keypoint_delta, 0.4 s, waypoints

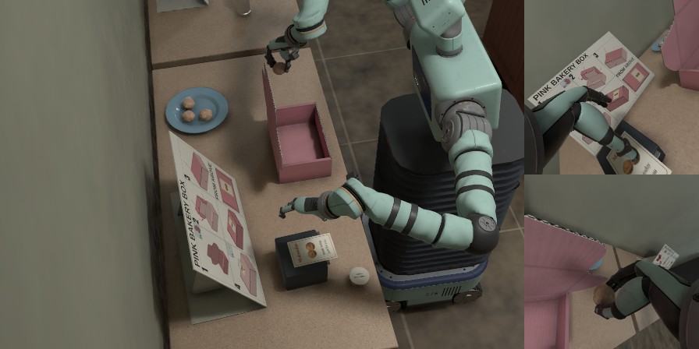R -21 1261 1360, 1 100 -4, -82 3 58, 33, tips 13 15 105, 18 61 105, 3 61 105. L 30 1314 883, -7 97 23, 98 10 -14, 81, tips 13 10 103, 18 -89 104, 3 -90 105. Base. Camera 1496, -4 79 61, 100 6 0

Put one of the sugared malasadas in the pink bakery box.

R521584459505500511510501503t500501500i500499500m500499500 L499500500t500500500 B500500500
